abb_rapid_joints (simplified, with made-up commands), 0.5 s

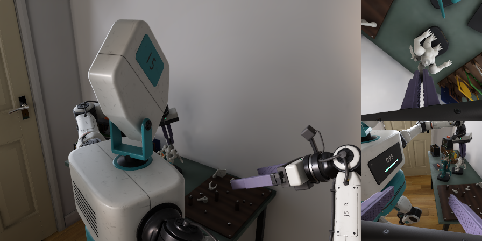R joints 67 58 -30 104 -37 96 -34, 335 -161 1072, -28 83 -48, 96 22 -18, 128. L joints 121 78 -111 99 -96 83 -93, 490 493 888, 32 14 -94, -88 40 -24, 7. Torso joints 226. Camera -231 -671 1533, 52 77 -37, 83 -56 -1
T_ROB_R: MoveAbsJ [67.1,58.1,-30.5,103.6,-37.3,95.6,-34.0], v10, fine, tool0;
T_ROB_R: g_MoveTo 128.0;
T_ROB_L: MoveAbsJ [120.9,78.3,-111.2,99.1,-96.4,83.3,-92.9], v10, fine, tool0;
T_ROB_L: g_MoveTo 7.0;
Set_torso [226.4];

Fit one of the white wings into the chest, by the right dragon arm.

T_ROB_R: MoveAbsJ [67.3,57.8,-30.6,103.1,-37.4,95.9,-34.0], v10, fine, tool0;
T_ROB_L: MoveAbsJ [123.9,75.6,-116.3,95.8,-93.4,83.4,-94.1], v50, fine, tool0;
T_ROB_L: g_MoveTo 0.0;
Set_torso [225.1];
